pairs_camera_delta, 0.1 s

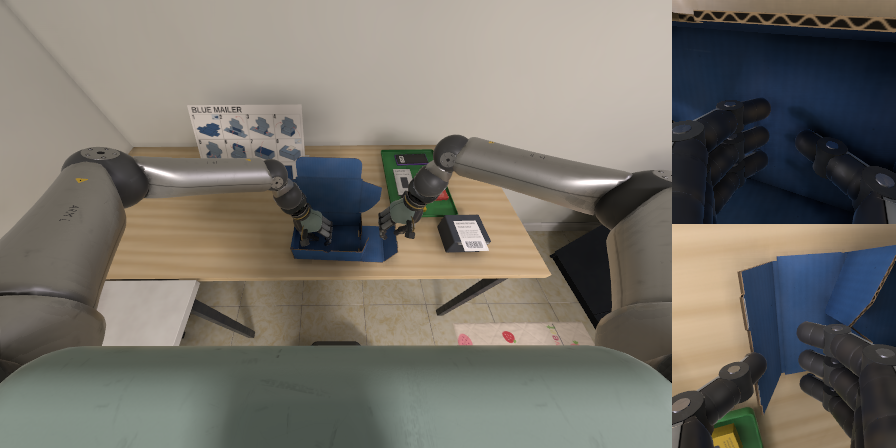R 177 22 724, -21 54 82, -98 -14 -16, 24, tips 0 -22 145, 23 19 146, 0 19 147, -23 19 147. L -53 48 785, 33 54 77, -94 14 31, 19, tips 0 18 143, 23 -19 146, 0 -19 147, -23 -19 147. Base. Head 0 56. Camera 700, 0 -56 -83

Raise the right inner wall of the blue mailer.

R: position x=-9 y=-2 z=+0 rotation rx=-0.3 ry=-1.1 rz=+0.5 grip=-17 thumb thumb_x=+0 thumb_y=+16 thumb_z=-5 index index_x=+0 index_y=+0 index_z=+0 middle middle_x=+0 middle_y=+0 middle_z=+0 ring ring_x=+0 ring_y=+0 ring_z=+0 | L: position x=-3 y=+11 z=+15 rotation rx=-0.3 ry=+0.3 rz=-0.2 grip=+30 thumb thumb_x=+0 thumb_y=+30 thumb_z=+6 index index_x=+0 index_y=-1 index_z=+0 middle middle_x=+0 middle_y=+0 middle_z=-1 ring ring_x=+0 ring_y=+0 ring_z=-1 | base forward=+0 left=+0 turn_left=+0.0
